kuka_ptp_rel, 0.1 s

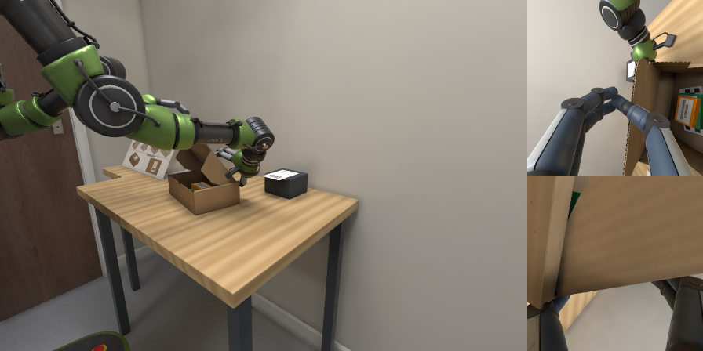R joints -2 23 61 35 -74 -115, 599 -10 106, -12 94 -33, -40 26 88, 98, tips 0 -58 145, 12 57 147, -12 57 147. L joints -35 -13 132 -6 -86 19, 486 3 273, 91 -29 -30, -31 0 -95, 0, tips 0 3 144, 12 -5 146, -12 -5 146. Torso joints 668. Base. Camera 197 -757 325, 58 77 -28, 80 -60 0

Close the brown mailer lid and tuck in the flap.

R: PTP_REL {A1 -0.01, A2 0.04, A3 -0.08, A4 0.00, A5 0.03, A6 -0.01}
R: GRIP(97.8)
L: PTP_REL {A1 -0.04, A2 -0.68, A3 -0.70, A4 -0.04, A5 1.89, A6 0.25}
